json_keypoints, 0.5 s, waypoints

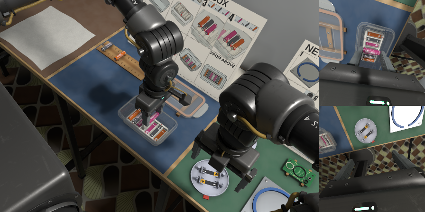R 429 -234 181, 0 0 -100, 15 -99 0, 110. L 463 19 76, 0 0 -100, -99 -16 0, 49. Camera 90 -334 825, 44 39 -81, 74 -66 9
{"right": {"points": [428.8, -233.9, 301.2, 419.1, -170.0, 181.1, 438.3, -298.5, 181.4]}, "left": {"points": [463.3, 19.1, 195.8, 429.1, 13.5, 75.8, 497.3, 24.4, 75.7]}}

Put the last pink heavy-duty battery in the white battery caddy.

{"right": {"points": [428.8, -233.7, 301.3, 419.2, -169.8, 181.1, 438.3, -298.4, 181.4]}, "left": {"points": [474.4, 19.8, 162.6, 434.5, 13.6, 45.8, 492.6, 23.6, 40.4]}}
